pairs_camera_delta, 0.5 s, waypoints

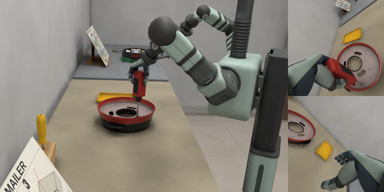R 136 -221 1661, -5 94 33, -99 -10 13, 70, tips 12 -2 104, 17 81 106, 3 81 105, -11 81 102. L -18 -60 1337, -5 94 34, 77 25 -58, 37, tips 13 -13 104, 18 -61 105, 3 -63 105, -11 -56 102. Base. Camera 611, 5 -94 -33

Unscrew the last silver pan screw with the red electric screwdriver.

R: position x=-1 y=+0 z=+0 thumb thumb_x=+0 thumb_y=+0 thumb_z=+0 index index_x=+0 index_y=+1 index_z=+0 middle middle_x=+0 middle_y=+0 middle_z=+0 ring ring_x=+0 ring_y=+0 ring_z=+0 | L: position x=-1 y=+8 z=+1 rotation rx=-0.4 ry=+0.0 rz=-0.3 grip=-15 thumb thumb_x=+1 thumb_y=-30 thumb_z=-8 index index_x=-1 index_y=+15 index_z=-4 middle middle_x=+0 middle_y=+10 middle_z=-2 ring ring_x=+1 ring_y=+3 ring_z=-1 | base forward=+0 left=+0 turn_left=+0.0
